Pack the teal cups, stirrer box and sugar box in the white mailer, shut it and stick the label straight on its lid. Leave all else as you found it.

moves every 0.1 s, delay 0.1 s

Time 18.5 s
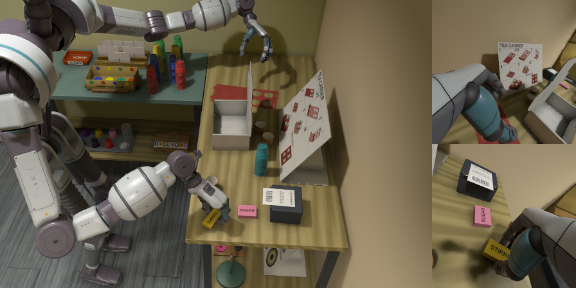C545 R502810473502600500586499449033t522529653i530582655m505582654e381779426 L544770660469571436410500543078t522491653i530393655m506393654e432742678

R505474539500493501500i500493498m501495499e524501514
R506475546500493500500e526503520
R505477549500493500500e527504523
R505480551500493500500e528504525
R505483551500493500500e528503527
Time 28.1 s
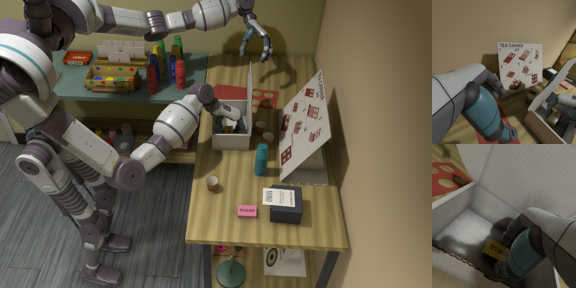C545 R517815582501600500600499499033t521529653i530581655m506582654e422781490 L544770661469571436410500543078t522491653i530393655m506393654e432741677

R500505500t500499500i500501500m500501500
hold
Rt500499500i500501500m500501500
Rt500499500i500501500m500501500
Rt500497500i500503500m500503500
Rt500495500i500505500m500504500
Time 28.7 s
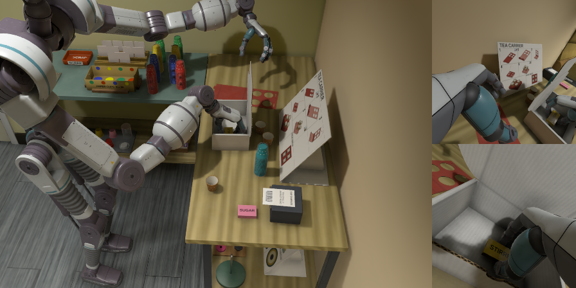C545 R517816582501600500600499499037t521527653i530584655m505585655e422781490 L544770661469571436410500543078t522491653i530393655m506393654e432741677

Rt500494500i500503500
hold
Rt500495500
hold
hold
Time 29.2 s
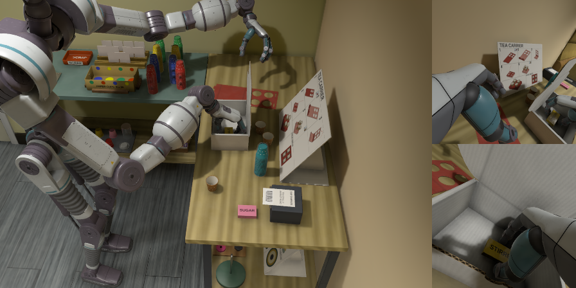C545 R517816582501600500600499499046t521522653i530587655m505588655e422781490 L544770661469571436410500543078t522491653i530393655m506393654e432741677

hold
Rt500499500
hold
Rt500501500
R500499500
R499494500
R498487500t500502500i500501500m500501500
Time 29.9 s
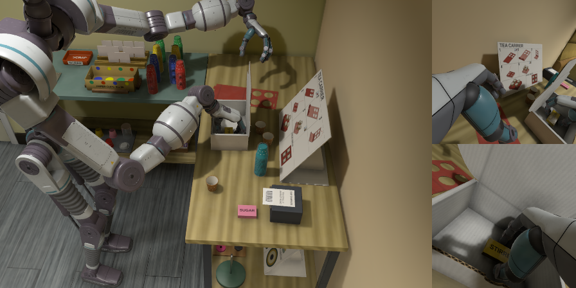C545 R516815582501600500600499499046t521521653i530587655m505588655e422781490 L544771661469571436410500543078t522491653i530393655m506393654e432741677

R498476500t500504500i500502500
R498468500t500502500i500504500m500503500e510493499
R498460500t500498500i500507500m500507500e513491499
R496458498500499500500t500493500i500509500m500509500e512491498
R486463490500493499500t500490500i500511500m500511500
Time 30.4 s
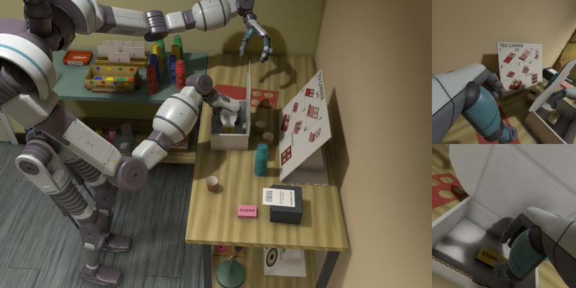C545 R515797582502600501600498500053t521521653i530595655m505595655e426778489 L544770661469571436410500543078t522491653i530393655m506393654e432741677

R473472479500487498500
R467480467500484497500
R469484460500482497500
R476491456501481498500e483496436
R483496455501481499500e483491435
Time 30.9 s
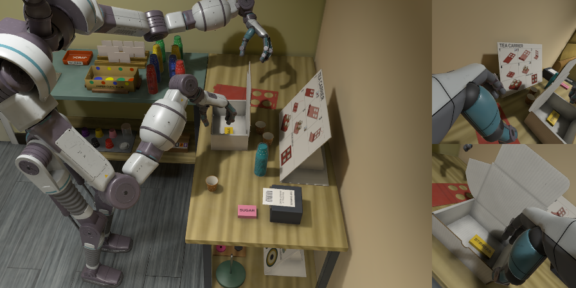C545 R501786565508600502595492529068t521514653i530602655m505602655e419778463 L544770660470571436410500543078t522491653i530393655m506393654e432741677

R492501455501481499500e483487438
R498505455501481500500e484484441
R505508454501481500500e486479444
R511510454501481500500
R517512454501481500500
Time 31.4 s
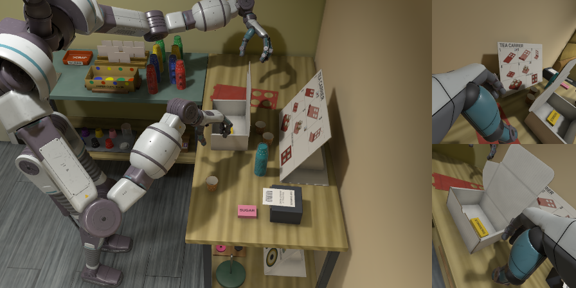C545 R500788544509599505581490557068t521514653i530602655m505602655e413772437 L544770661470571436410500543078t522491653i530393655m506393654e432742677

R520515454501481501500
R523516454500482501500
R526517455500482501500
R528518455500481501500
R529518455499481501500
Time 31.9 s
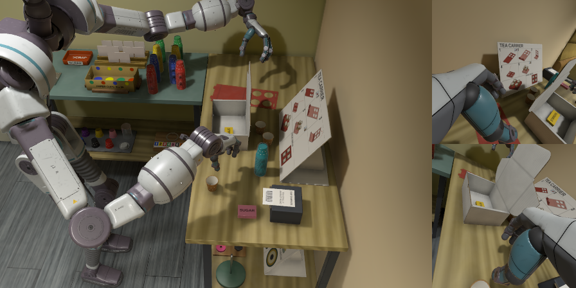C545 R512797518506600508553490584068t521514653i530602655m505602655e413755417 L544770661470571436410500543078t522491653i530393655m506393654e432741677

R529517455498482501500
R528517455498482502500
R525516455498482502500
R523514455497482501500
R517511458496483500500
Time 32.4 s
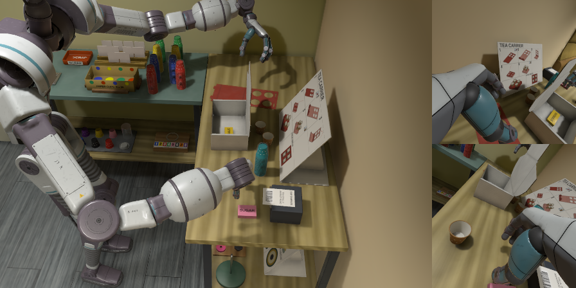C545 R527806493501600506522494597068t521514653i530602655m505602655e422749419 L544771660469571436410500543078t522491653i530393655m506393654e432741677

R511508462496485500500
R505505471497489500500
R502503482497493500500
R500501492
R500500498499499501500
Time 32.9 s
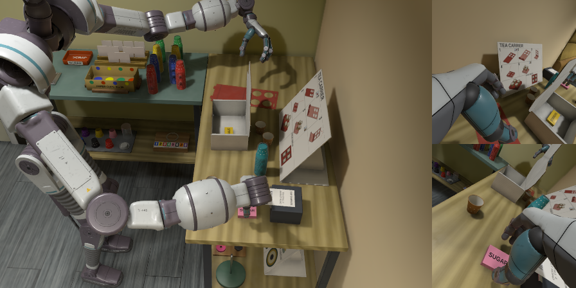C545 R530808480501600502504498600068t521514653i530602655m505602655e427745421 L544770660469571436410500543078t522491653i530393655m506393654e432741677

hold
hold
R500504499
R500508498
R499513498
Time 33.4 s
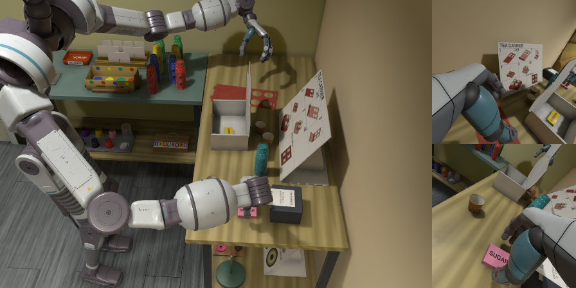C545 R530810479500600502504498600068t521514653i530602655m505602655e427746422 L544770661469571436410500543078t522491653i530393655m506393654e432741677

R500516499
R500515499
R500512500
R500508500
R500506500
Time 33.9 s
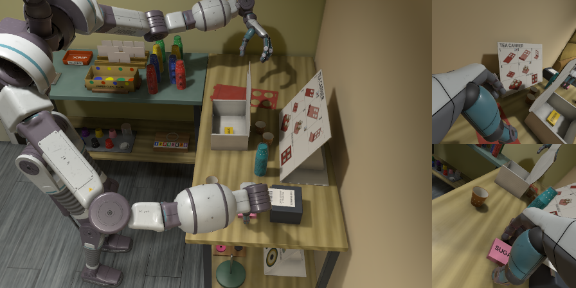C545 R530817479500600502504498600068t521514653i530602655m505602655e427748424 L544770661469571436410500543078t522491653i530393655m506393654e432741677

R500503500
hold
hold
hold
R500501500t500504500i500499500m500498500
R500500500t500508500i500496500m500495500
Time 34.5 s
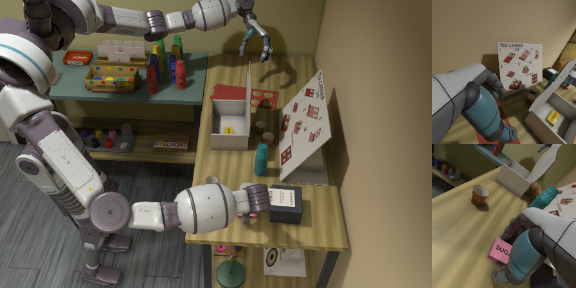C545 R530817479500600501504499600069t521513653i530602655m505602655e427748424 L544771661469571436410500543078t522491653i530393655m506393654e432741677

Rt500507500
Ri500495500m500495500
Rt500504500i500495500m500495500
Ri500494500m500495500
Rt500504500i500494500m500495500
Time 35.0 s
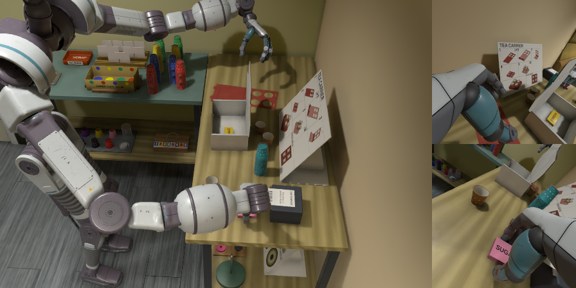C545 R530817479500600501504499600055t521520653i530596655m505595655e427748424 L544770661469571436410500543078t522491653i530393655m506393654e432741677

Rt500504500i500494500m500495500
Rt500504500i500494500m500494500
R500500500t500504500i500494500m500495500
R500498500t501500500i500498500m500498500
R500494500t501504499i500497499
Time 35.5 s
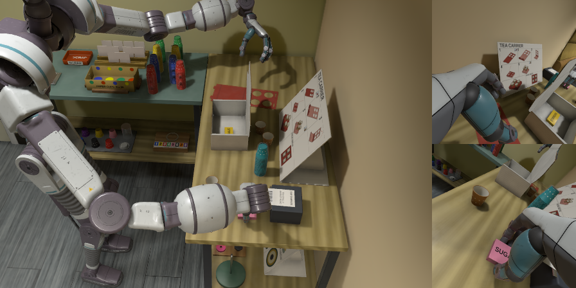C545 R530817479500600502504498600046t521522654i530588655m505588655e427748424 L544770661469571436410500543078t522491653i530393655m506393654e432741677

R500487502500502500500t501508499i500496499m500499499
R499482506499505500500t500512499i500494499m500498499
R494479520499510501500t500510499i500494499e493496489
R489478534500514502500t500511499i500492499m500496499
R486479544500517502500
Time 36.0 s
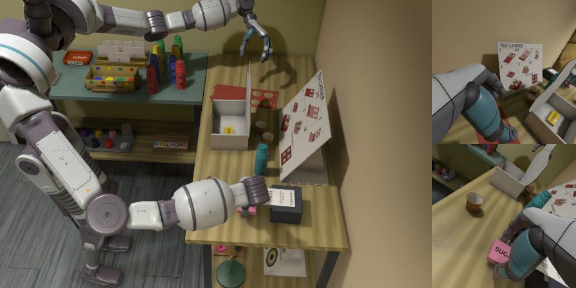C545 R528809485499600500515500599044t521523653i530588655m505588655e425747420 L544770660469571436410500543078t522491653i530393655m506393654e432741677

R485481549500518502500
R484483551500517502500
R484483551500517502500
R484484551501517501500
R484485551501517501500
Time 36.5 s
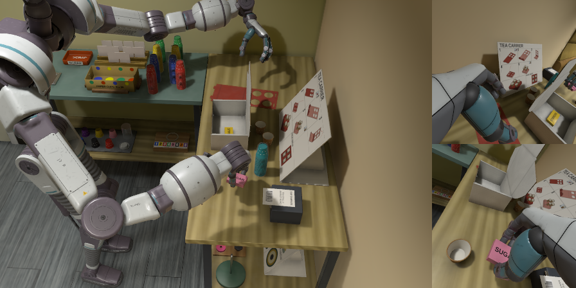C545 R520799511495600500546502589044t521523654i530587655m505588655e423750421 L544770661469571436410500543078t522491653i530393655m506393654e432741677

R484487552501517501500
R486487553500518501500
R487488553500518500500e511513526
R488488554501518500500e512514530
R489490554501519500500
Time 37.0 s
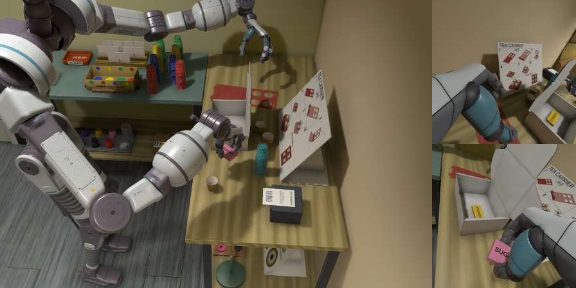C545 R512792539494600502572503569044t521523654i530587655m505588655e427757433 L544770661469571436410500543078t522491653i530393655m506393654e432742678

R491491554500519499500
R493492555499519499500
R495494556499519499500
R498497556499519498500
R502499555498519498500e514507562
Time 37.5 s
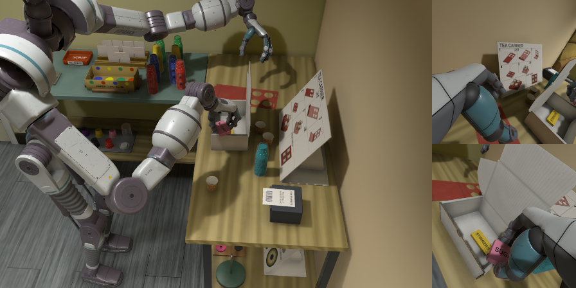C545 R508787566496600504590502543044t521523654i530587655m505588655e433765455 L544770660469571436410500543078t522491653i530393655m506393654e432742678

R505500555498519498500e514502565
R509501555498518498500e513499567
R511505551498517498500e512494562
R513506544497515498500e519481549
R511504531498510498500e522474530
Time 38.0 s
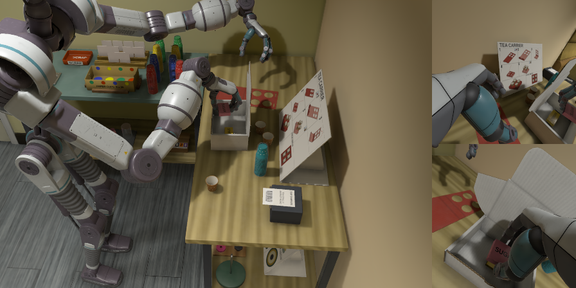C545 R512788597500600502600500507044t521523654i530587655m505588655e442763494 L544771661469571436410500543078t522491653i530393655m506393654e432741677

R508503518499506499500e519477515
R504502507500503500500e510488506
Re504496502
hold
hold
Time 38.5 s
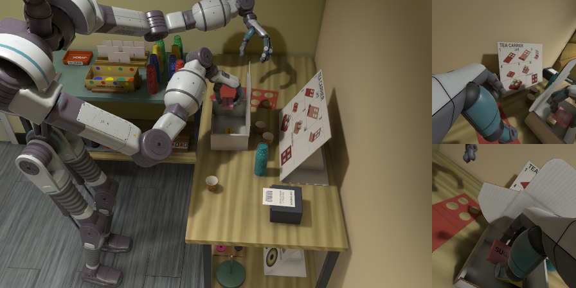C545 R515789604501600500600499498044t521523654i530587655m505588655e447757498 L544770660469571436410500543078t522491653i530393655m506393654e432742677

R501506500e502498498
R502513499e504495495
R502523499e507491492
R502530499e510486490
R501536499e511485491
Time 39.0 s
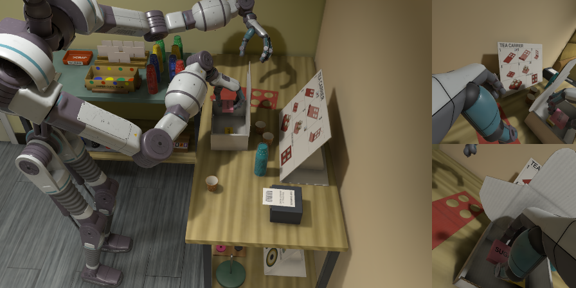C545 R515796604501600500600499498044t521523654i530587655m505588655e450753495 L544770661470571436410500543078t522491653i530393655m506393654e432741677

R501535500e511485494
R500532500500500500500e508489497
R500526499e502496500
R500518499e498502500
R500512500t501508499i499495499m501497500
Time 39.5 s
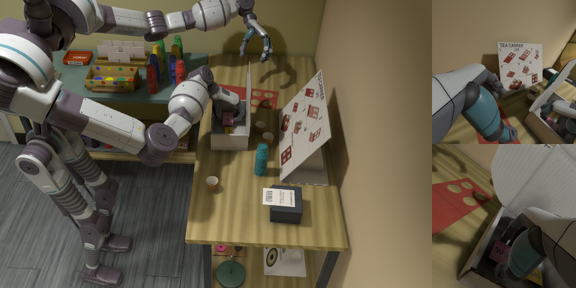C545 R516813604501600500600499498044t521523654i530587655m505588655e453749494 L544770661469571436410500543078t522491653i530393655m506393654e432741677

R499508500t500503500i500498500m500499500
R500505500t500499500i500501500m500501500
R500502500
Rt500499500i500501500m500501500
Ri500501500m500501500
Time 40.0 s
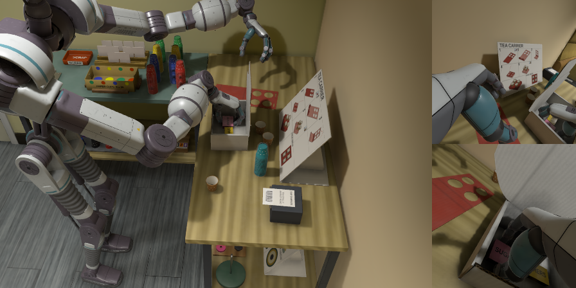C545 R516816604501600500600499498047t521521654i530589655m505589655e452750494 L544770661469571436410500543078t522491653i530393655m506393654e432741677

Rt500497500i500503500m500503500
Rt500495500i500507500m500506500
Rt501495499i500506499
hold
Rt501500499
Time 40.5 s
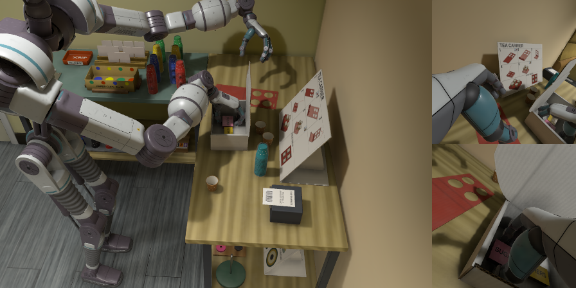C545 R516816604501600500600499498059t521516653i530595655m505595655e452750494 L544771661469571436410500543078t522491653i530393655m506393654e432741677

R500499500t500503500
R500494500t500504500
R500486500
R500475500
R500467500t500499500i500502500m500502499e509486496
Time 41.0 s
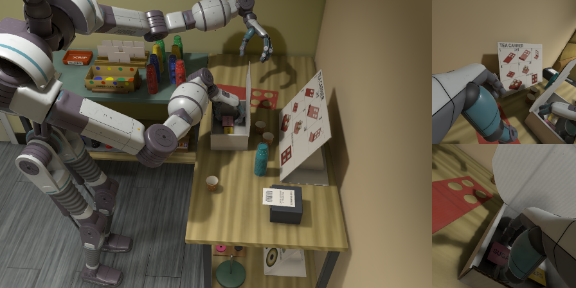C545 R515810604501600500600499498055t522520653i530596654m505596655e453749493 L544770661469571436410500543078t522491653i530393655m506393654e432741677

R500461500t500495500i500505500m500506499e511483496
R498461499501501500500t500491500i500509500m500509499e509485495
R491467493504504498500t500491500i500508500m500508500
R483473485508506495500
R474478473511508493500
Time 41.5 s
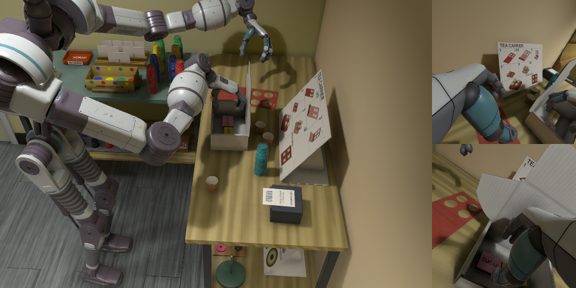C545 R512792601506600506600495493074t521511653i530605654m505605654e455745486 L544771661469571436410500543078t522491653i530393655m506393654e432741677

R468478463513510493500e484518450
R468481456514510493500e479518445
R472487452514510494500e473519443
R479493449515510494500e467518441
R486498447515509494500e462516440
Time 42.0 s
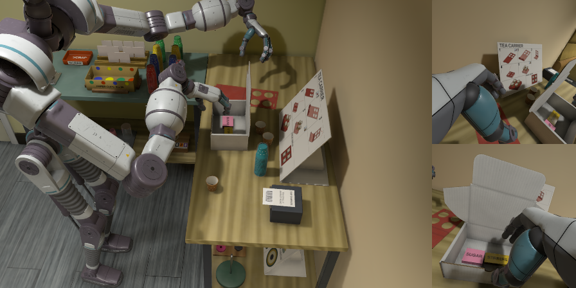C545 R498782579522593530595487473075t522510653i530606654m505605654e443754457 L544770661470571436410500543078t522491653i530393655m506393654e432742677

R494504445516509495500e458514440
R502509445516508495500e455510442
R511513446516508494500e454507446
R517515448516507494500e455503452
R523518450516506495500e458502459
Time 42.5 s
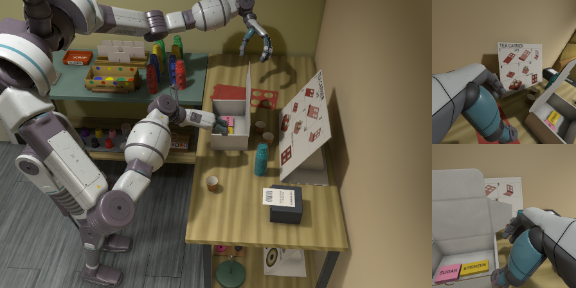C545 R501786551536578551589488455075t522510653i530606654m505606654e420759427 L544770660470571436410500543078t522491653i530393655m506393654e432741677

R528518453516506495500e462502467
R532518456516506494500e467502476
R535517459516505494500e472504484
R538516461516504493500e476507491
R539516463516504493500e480512498
